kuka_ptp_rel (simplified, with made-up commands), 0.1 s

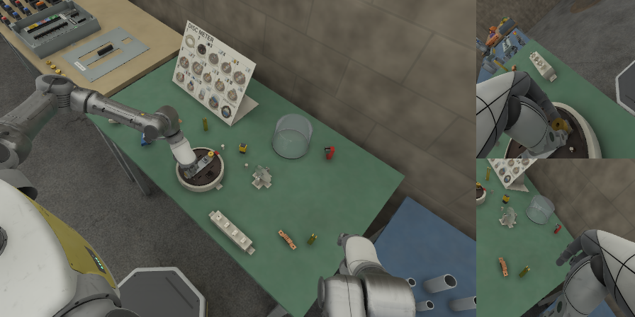R joints 32 106 -41 126 93 -37 7, 525 -438 312, 0 0 -100, 87 50 0, 54, tips 11 2 134, 16 99 135, 7 47 80, -11 43 71. L joints 46 56 -67 113 88 -51 -44, 506 151 66, 1 1 -100, 16 99 1, 6, tips 16 -35 134, 17 -68 135, 7 -47 76, -11 -44 68. Torso joints 872. Base. Camera 229 -372 1044, 39 36 -84, 68 -73 1

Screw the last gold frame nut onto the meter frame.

R: PTP_REL {A1 -0.03, A2 0.03, A3 -0.01, A4 0.00, A5 0.04, A6 0.05, A7 -0.04}
R: GRIP(54.5)
L: PTP_REL {A1 2.57, A2 -2.92, A3 -0.70, A4 -4.01, A5 3.98, A6 -8.02, A7 -11.71}
L: GRIP(0.0)
L: SET_thumb({thumb_x -0.9, thumb_y 2.6, thumb_z 0.9})
L: SET_index({index_x -1.2, index_y -2.2, index_z 1.0})
L: SET_middle({middle_x -0.1, middle_y 0.0, middle_z -1.2})
